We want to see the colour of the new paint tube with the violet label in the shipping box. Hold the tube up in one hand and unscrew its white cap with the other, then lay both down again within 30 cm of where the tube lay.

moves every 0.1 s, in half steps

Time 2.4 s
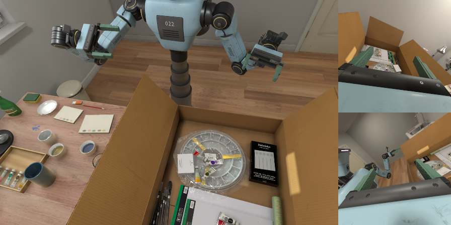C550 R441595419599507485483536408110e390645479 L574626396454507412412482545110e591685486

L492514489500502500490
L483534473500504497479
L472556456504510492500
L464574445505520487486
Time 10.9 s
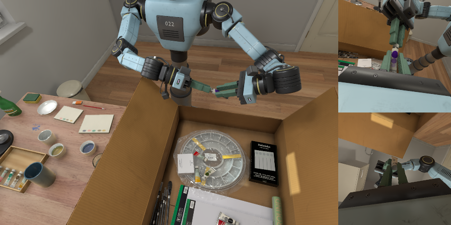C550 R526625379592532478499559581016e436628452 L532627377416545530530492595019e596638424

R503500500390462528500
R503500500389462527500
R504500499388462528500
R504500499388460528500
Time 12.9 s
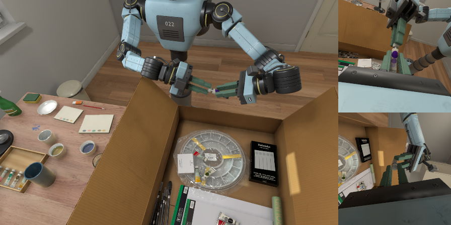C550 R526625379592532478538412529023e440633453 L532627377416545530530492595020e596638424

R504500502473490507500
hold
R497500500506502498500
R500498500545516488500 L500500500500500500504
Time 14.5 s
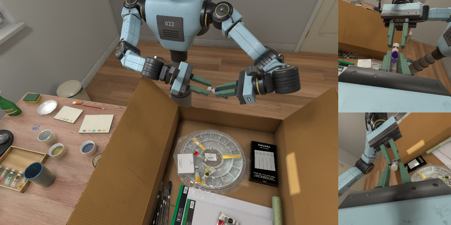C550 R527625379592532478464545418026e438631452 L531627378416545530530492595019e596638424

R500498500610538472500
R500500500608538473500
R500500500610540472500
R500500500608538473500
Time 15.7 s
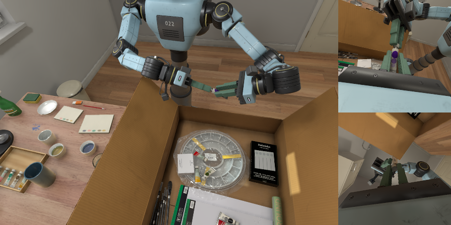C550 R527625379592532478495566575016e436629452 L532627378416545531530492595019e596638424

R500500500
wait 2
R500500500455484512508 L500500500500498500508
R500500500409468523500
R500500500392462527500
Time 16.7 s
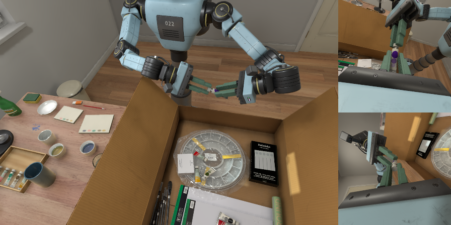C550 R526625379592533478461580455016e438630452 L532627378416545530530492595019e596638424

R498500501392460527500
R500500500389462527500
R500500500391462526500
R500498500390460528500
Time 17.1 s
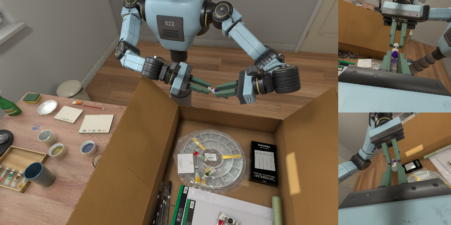C550 R526625380592532478473512404016e438631452 L532627378416545530529492595019e596638424

R500498500390462528500
R500498500392462527500
R498500501392460527500
R497500500392460527500
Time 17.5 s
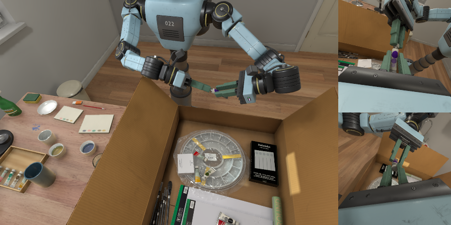C550 R526625380592533478505435425016e439631452 L531627377415544530529492595019e596638424

R499500498389462527500e507512503 L500500500500502500500
R499500498391462526500
R500500500392462527500
R500498500390462528500
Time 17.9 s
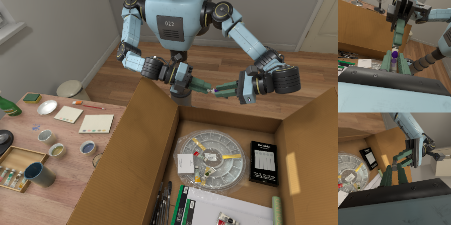C550 R526625380592532478533406500016e440633453 L532626377416545530530492595019e596638424

R500498500396464527500
R496498501436478516500
R493498500477492506500
R494498502
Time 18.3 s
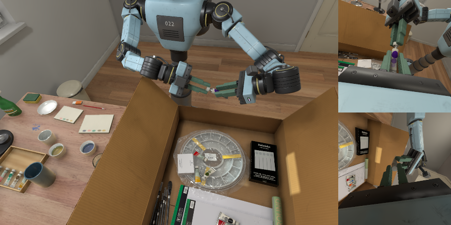C550 R525625380592532478539417540016e439633453 L531626377416544530530492595019e596638424

R498498501500500500500
hold
L500500500
R497500500 L502502499
R483490500503502498500 L514514495
R469478498511506495500 L525532490
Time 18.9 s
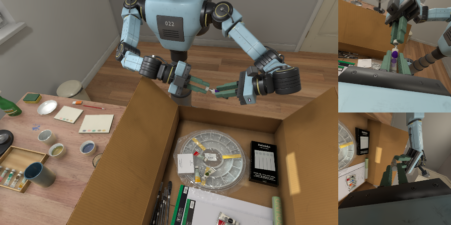C550 R524624380592532477539417539016e438633453 L533628377416545530530492595019e596638424

R467476494539518482500 L527560483499496498500
R474478491567530470500 L523584477498492497500
R480480489580536461500 L517604476497488492500
R485480489582536457500 L512616475496482491500
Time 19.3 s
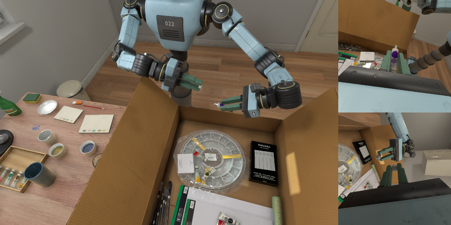C550 R518619378592525471524403494016e433634454 L537645373415547525525492597019e598643428

R486484490584532456500e490524510 L507620475493478490500
R486484490583530454500e493522507 L505620477493478490500
R486482488581528452500 L505618479493478490500
R486482488582526450500 L503620483495478489500
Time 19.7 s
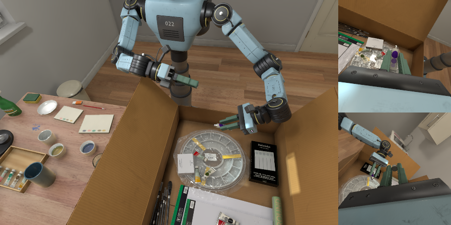C550 R515615376592514463486424436016e430639455 L539671367416553509508496600019e601651435

R488484489581522448500 L502618486495478489500
R490484490580520446500 L502616489493480490500
R489482488580518443500 L503606493494486492500
R488482486579516442500 L502592496497490495500
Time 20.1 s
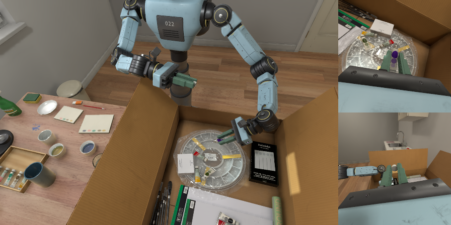C550 R512611373589504455456485412016e429641457 L539695365419559496494500600019e600658440

R488482486578512437500e507520507 L500578497
R488482486572510439500e509518506 L500562500
R488480486559506451500e506506501 L500546500
R487478485543504464500e503496498 L500534500
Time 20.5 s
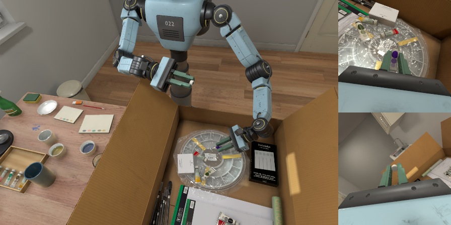C550 R509607370585493448457549424016e430644458 L539710364420559494492500600019e595663440

R490486490523502481500 L500518500
R498494497507500493500 L500506500500500500514
R500500500
R500502500500500500500 L500502500
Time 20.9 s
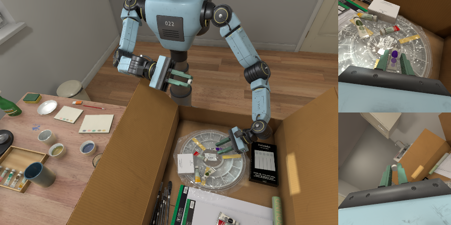C550 R508605369584491446462561430016e430644457 L539712364420560493492500600033e594663440

hold
hold
hold
L498480501
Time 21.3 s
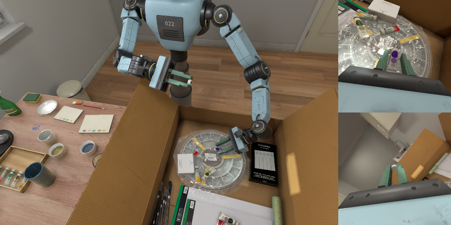C550 R508605369584491446462561430016e430644457 L539712364420560494492500600033e594663440

L497454500502500499500
L497426500504496499500
L496406501511490502500e532476504
L493390500525478504500e533470501
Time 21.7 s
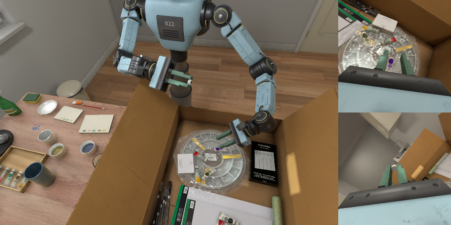C550 R508605369584491446462561430016e430644457 L538695364420560493487494599033e600659441

L488384501541466506497e532462497
L485378503553456509500
L482380505560450512500
L479380505562448512500
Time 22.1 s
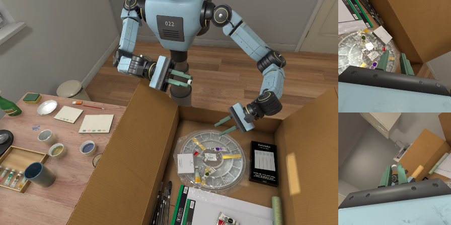C550 R508605369584491446462561430016e430644457 L535669365419558489458455579030e607650440

L476382505564450514500
L475380506564450514500
L476380507565450513500
L476380507565450515500
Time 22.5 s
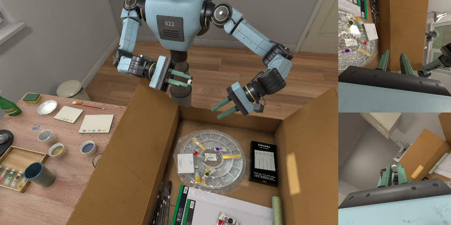C550 R508605369584491446462561430016e430644457 L530643367418556486443423530030e609640436

L475380506565450515500
L475384506565452515500
L475386506562456518500
L475396506552462515500
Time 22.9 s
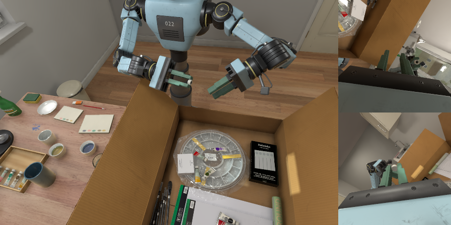C550 R508605369584491446462561430016e430644457 L524618369417553483452416474030e607631430

L473406504542470512500
L468424500527480508500
L466442500516488506500
L466470497
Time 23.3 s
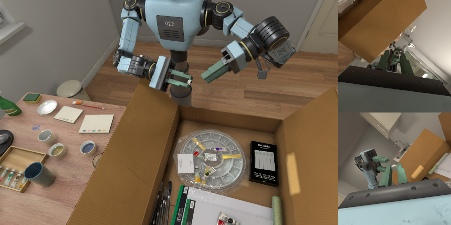C550 R508605369584491446462561430016e430644457 L518603369417552481461421453030e600624423

L470490496503498500500
R502500499 L482500498
L494500499
hold
hold
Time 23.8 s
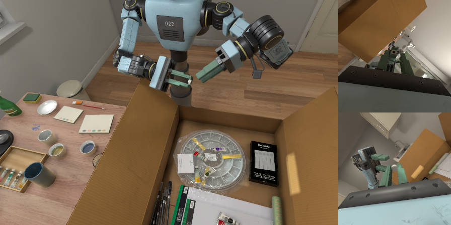C550 R508605369584492446462561430016e430644457 L514602369417552481462421452030e597624421

L489506498498502501500
L479512498
L473516497500500503500
L475514496500500503500
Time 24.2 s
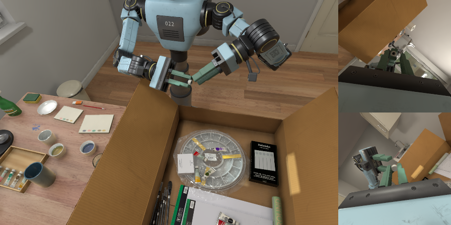C550 R508605369584492446462561430016e430644457 L511604368416551481462420453030e595625420

L480512497
L488508496
L494504499
hold
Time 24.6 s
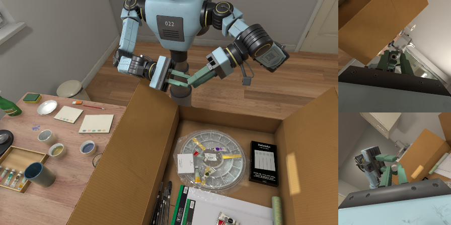C550 R508605369584492446462561430016e430644457 L508606367416550482462420453030e594626419

L500500500500500500483
hold
hold
L500498500
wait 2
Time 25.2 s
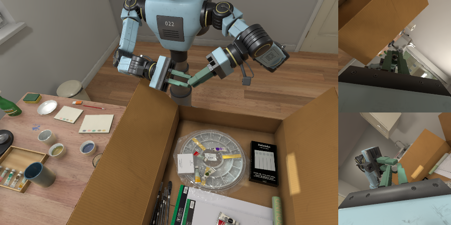C550 R508605369584491446462561430016e430644457 L508606367416551482462420453016e594626419

hold
R500502500501500502518
hold
R500500500500500500500
hold
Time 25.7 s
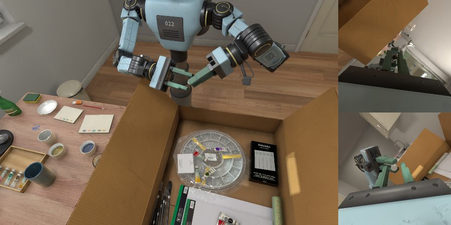C550 R508605369584492446461561431034e430644457 L508606367416550482462420453016e594626419

R497498502 L502504499
R484500512 L514516495
R468504520 L527532493497502500500
R450506533 L529564499489506495500
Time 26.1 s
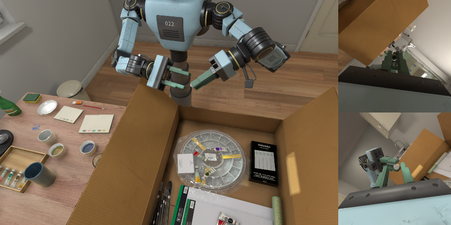C550 R505606371584492446461561431034e427645459 L511609366416550482462420454016e596628421

R438504541500500500536 L524594510477512492500
R438506541 L519614516458524486500e541548544
R445504536 L517622520440536481500
R456504528 L515628521431542475500
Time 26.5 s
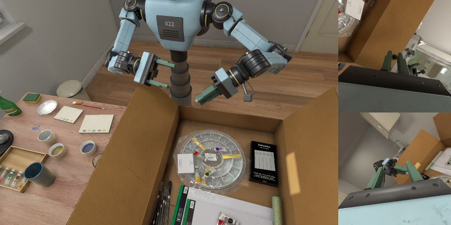C550 R492607379584492446461561431068e415651465 L515633369418553480449415486016e605637430

R466502521 L516626523427546473500
R484502512 L515624521428548475500
R495500503 L515626521430548474500
L515628518429548472500
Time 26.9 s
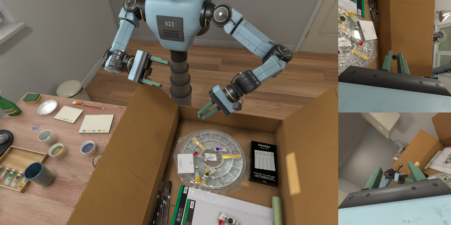C550 R487607382584492446461561431070e411652468 L518660374422558478439436547016e611643440

L514626517430550471500
R500500500 L515626514433550471500
L512626511437548473500
L510614507452538477500
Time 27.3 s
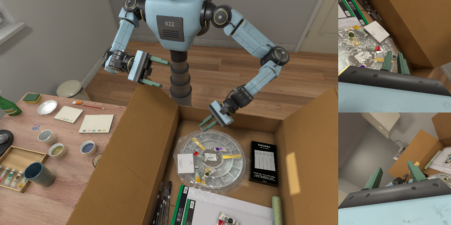C550 R487607382584492446461561431070e411652468 L521688377426562475456483588016e612650446

L506600505467526484500
L505584504483514493500
L502572503
L500552500499500498500
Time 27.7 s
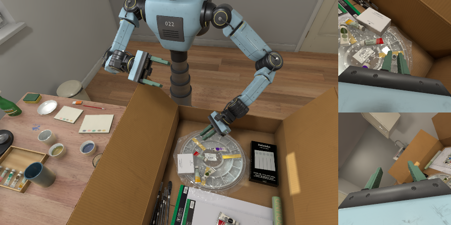C550 R487607382584492446461561431070e411652468 L522707377427564475467500594016e608658448

L500538500
L500520500
L501508502500500500511
L500502500
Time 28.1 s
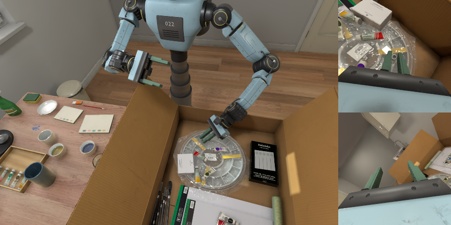C550 R487607382584492446461561431070e411652468 L522712377428564474467500594021e606660449

hold
hold
hold
hold
L501476502
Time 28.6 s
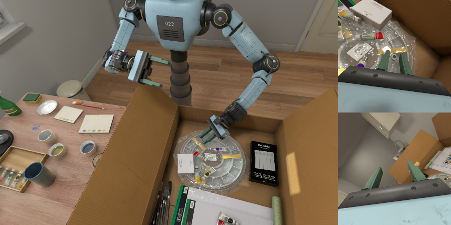C550 R487607382584492446461561431070e411652468 L522712377428564475467500594027e606660449

L504450502
L514426502
L523412505500500500540
L530410508500500500540
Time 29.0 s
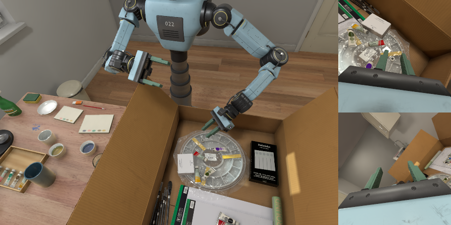C550 R487607382584492446461561431070e411652468 L526695379428564474467500594041e613651448

L530420511500500500536
L526434509
L520450508
L512474504
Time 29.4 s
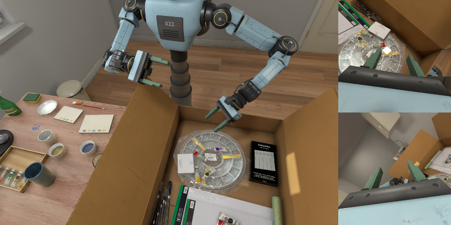C550 R487607382584492446461561431070e411652468 L531682381428564474467501594069e620640450

hold
L500500500
hold
hold
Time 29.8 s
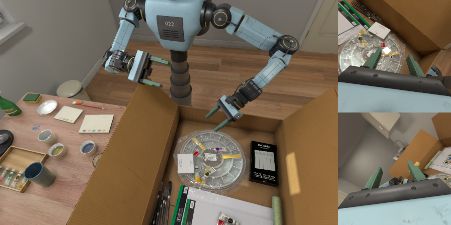C550 R487607382584492446461561431070e411652468 L531682381428564474467500594069e620639450

hold
hold
hold
hold
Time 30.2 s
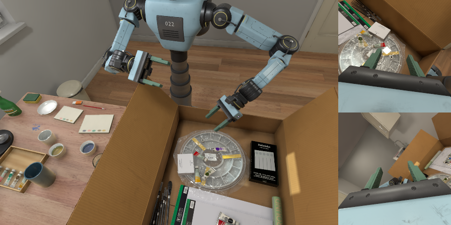C550 R487607382584492446461561431070e411652468 L531682381428564474467500594069e620639450

done
